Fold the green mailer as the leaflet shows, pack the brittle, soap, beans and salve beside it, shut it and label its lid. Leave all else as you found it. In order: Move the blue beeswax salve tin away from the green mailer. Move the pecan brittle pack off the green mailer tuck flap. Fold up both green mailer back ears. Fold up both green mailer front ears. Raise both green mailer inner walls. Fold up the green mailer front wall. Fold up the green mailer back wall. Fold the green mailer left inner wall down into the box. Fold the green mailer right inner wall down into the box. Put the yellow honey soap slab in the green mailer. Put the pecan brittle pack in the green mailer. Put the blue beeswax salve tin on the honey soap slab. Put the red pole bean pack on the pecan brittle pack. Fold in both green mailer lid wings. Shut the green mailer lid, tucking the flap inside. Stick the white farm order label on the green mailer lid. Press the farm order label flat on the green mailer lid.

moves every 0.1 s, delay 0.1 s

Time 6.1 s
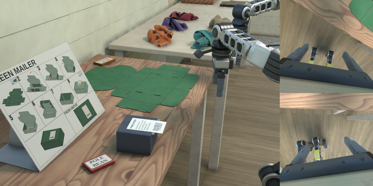C524 R611625624500600500509500600110e673562659 L574628545500600500509500600110e601581479

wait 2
L501500502501499500500
L502501506503498499500
L504501510506496498500e500500498
L505501513508494497500e500500498
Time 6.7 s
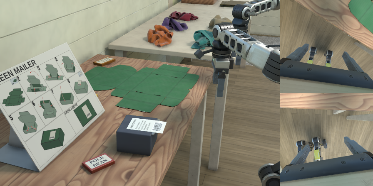C524 R611625624500600500509500600110e673562659 L575628548501600505505495600110e601581479

L507500517510492496500e500500498
L509499521513490494500e500501496
L510497524515488493500e500501495
L510495527516486491500e500502495
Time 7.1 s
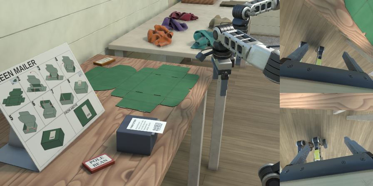C524 R611625624500600500509500600110e673562659 L578627556507597523490478597110e601581477

L512492530517484489500e500502495
L512488532519482486500e500502495
L511484533520479483500e501503492
L509479533521477480500e501503491
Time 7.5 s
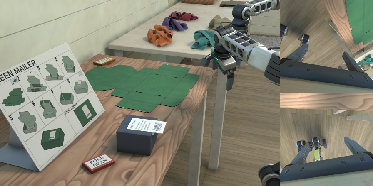C524 R611625624500600500509500600110e673562659 L583622569516585551459459582110e601582475

L508474532522476478500e501502490
L504469531522475475500e501502491
L499465528522473471500e500504493
L494461525522472467500e501504491
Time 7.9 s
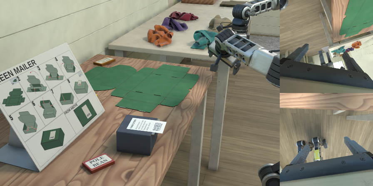C524 R611625624500600500509500600110e673562659 L585610583517557580419462545110e602583471

L487459519523472464500e501504491
L479459513523472461500e501504491
L472461507524471459500e501505490
L465465500524471457500
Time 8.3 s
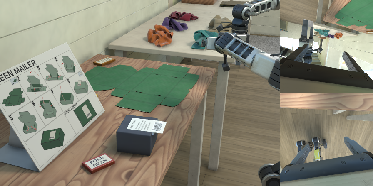C524 R611625624500600500509500600110e673562659 L577593589501521598400509500110e602584468

L459471491524471455500
L454478483525471454500
L451486476525471454500
L450496468526471454500
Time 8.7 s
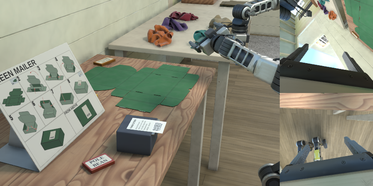C524 R611625624500600500509500600110e673562659 L558583582464497593435573477110e603586463

L451505462527470454500e502504491
L455514456527469455500e502502493
L460520453528469457500e502501494
L467525450530468459500e502502494
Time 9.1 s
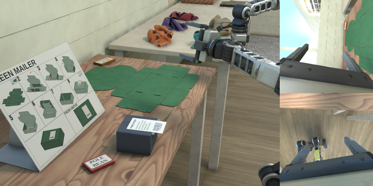C524 R611625624500600500509500600110e673562659 L539588565426502567502600500110e604587460

L474527449531467461500e501501497
L483528451531467464500e501500497
L491527455530468468500e501499498
L497525459529468472500e500500500
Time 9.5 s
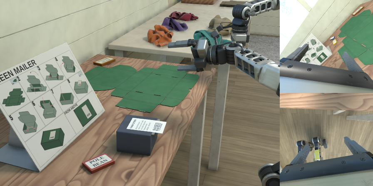C524 R611625624500600500509500600110e673562659 L531600544409525533539575553110e604587458

L502521463527469476500e500499501
L507518467524470480500e500498501
L510516470522471483500e500498501
L512514474520473486500e499499503
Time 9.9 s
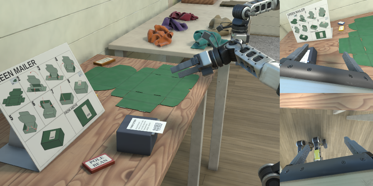C524 R611625624500600500509500600110e673562659 L534608530412547506525537589110e604587458

L513512478518474488500e499499503
L514510481515476489500e499498503
L515508483513478491500e499499503
L514506485511480493500e500499501
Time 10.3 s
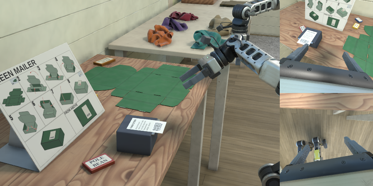C524 R611625624500600500509500600110e673562659 L540612521422561488495513599110e604587459

L513506487509483494500e500499501
L512503489508485495500e500498501
L511503491506488496500
L508502494504490497500
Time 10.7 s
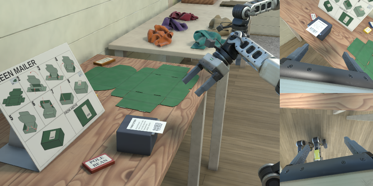C524 R611625624500600500509500600110e673562659 L545614516430568479473502596110e604586459

L506502496503493498500
L504501497502495499500
hold
hold
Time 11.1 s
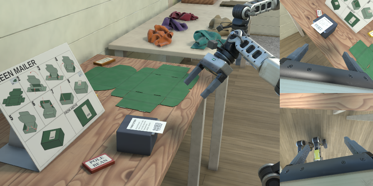C524 R611625624500600500509500600110e673562659 L547615514433570476466500594110e604587459

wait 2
R499500502499502501500
R497499505498506502500
R495498508497510504500
R492498511496514505500e510505504
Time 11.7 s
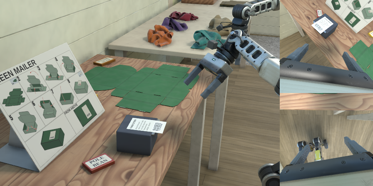C524 R610624625498600498514502599110e675564660 L547615515433570476466500594110e604587459

R491499514495518506500e512506505
R489499517493522507500e514511507
R487499520491526508500e516516509
R486499522490528509500e517519509
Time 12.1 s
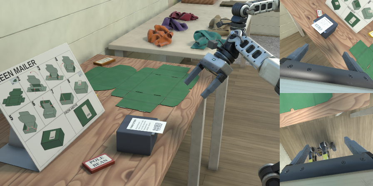C524 R606624631487599491541513590110e681569663 L547615515433570476466500594110e604587459

R485501522488530509500e516523509
R483503522485532508500e514526509
R481505522482532508500e511529509 L500500500
R479506520481533507500e508532509
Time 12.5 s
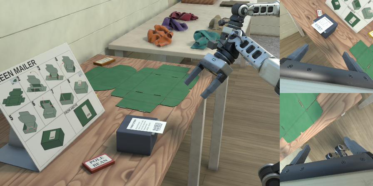C524 R599625641469593482573536558110e687580667 L547615515433570476466500594110e604587459

R476509517479533506500e504535508
R473511513477531505500e499535506
R471511507476530505500e494533505
R468511501475528503500
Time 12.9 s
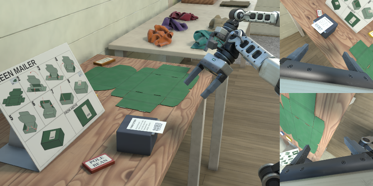C524 R588629648450582472585553506110e687594669 L547615515433570476466500594110e604587459

R464511495475526502500e482532502
R462511490475523500500e477529500
R459507483475521500500e473522498
R458503478476519500500e471517496
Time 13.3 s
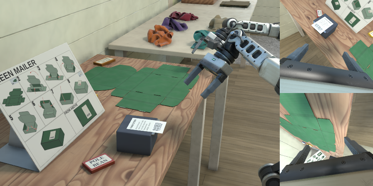C524 R573633645437569465577547456110e677607669 L547615515433570476466500594110e604587459

R459501473478516499500e468514494
R461498470480513499500e466511492
R462494468482512498500e466505491
R464491467484510498500e467500490
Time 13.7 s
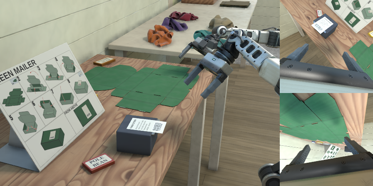C524 R555633633430559459564527428110e662611666 L547615515433570476466500594110e604587459

R467488467486508499500e470496490
R471488469488507499500e473493490
R475487471490507499500e475491490
R478486474492506499500e478491490
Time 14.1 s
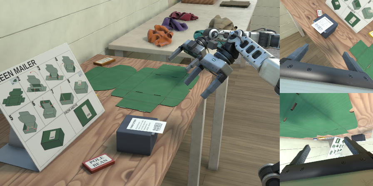C524 R542628619426552457555510417110e650609662 L547615515433570476466500594110e604587459

R481487477493504500500e482490491
R485488481494503500500e485490492
R488489485496503500500e487489493
R491491488497502500500e489492494
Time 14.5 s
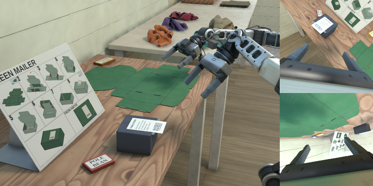C524 R534623610424548457550502413110e643604658 L547615515433570476466500594110e604587459

R494494492e494496496
R497497496499501500500e497498498
Re500497500
R500501499
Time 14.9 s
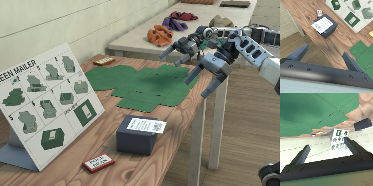C524 R532621607423547457548500412110e641603657 L547615515433570476466500594110e604587459

hold
hold
B500500499
B502500492
B506500481
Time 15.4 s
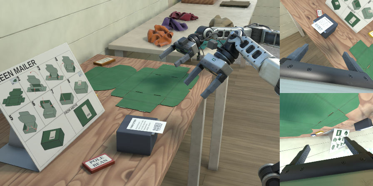C524 R532621607423547458548500412110e641603657 L547615515433570476466500594110e603587460

R500500501 B509500467
R500500502 L499500502 B513499455
B516499444
R500501502 B518499436
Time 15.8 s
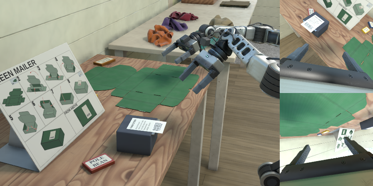C524 R536620625419547466538500408110e652603663 L541615531431570483476500597110e589587473

B519499429
L501500500 B521499425
R501500501 B522498422
B522498423
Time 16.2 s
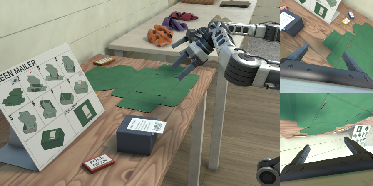C524 R549621657413547484518500402110e671603670 L534615565429570498497500600110e568587498

L500500501 B521498425
B519499431
R499500499 B517499438
B514499447
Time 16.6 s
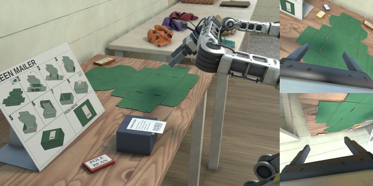C524 R570621687412547503497500400110e691603673 L535615600430571513519500598110e554587526

L500500499 B512500458
B508500470
R499499499 L499500498 B505500483
R498499499 L499499498 B504500497
